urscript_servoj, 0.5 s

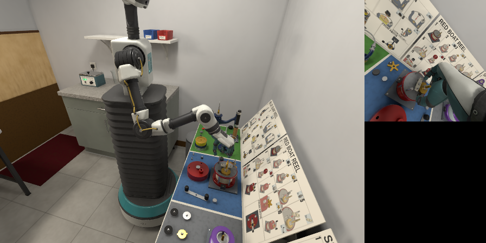R joints 12 22 105 10 -80 12, 492 -369 161, -1 -8 -100, 99 -17 0, 33, tips 15 11 125, 15 75 126, 6 44 75, -10 40 66, -22 39 60. Torso joints 425. Base. Camera 334 -1015 712, -6 86 -51, 100 8 2
servoj([0.2047, 0.3816, 1.8247, 0.1825, -1.3905, 0.2110])
rq_move(168)
set_thumb([0.015, 0.011, 0.125])
set_index([0.015, 0.075, 0.126])
set_middle([0.006, 0.044, 0.075])
set_ring([-0.010, 0.040, 0.066])
set_little([-0.022, 0.039, 0.060])
set_torso([0.425])
set_base([0.000, 0.000, 0.0000])

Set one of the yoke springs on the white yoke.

servoj([0.0512, 0.3949, 1.9870, 0.2630, -1.3705, 0.1808])
rq_move(226)
set_thumb([0.015, 0.026, 0.124])
set_index([0.015, 0.062, 0.125])
set_middle([0.006, 0.044, 0.074])
set_ring([-0.010, 0.040, 0.067])
set_base([0.000, 0.000, 0.0001])
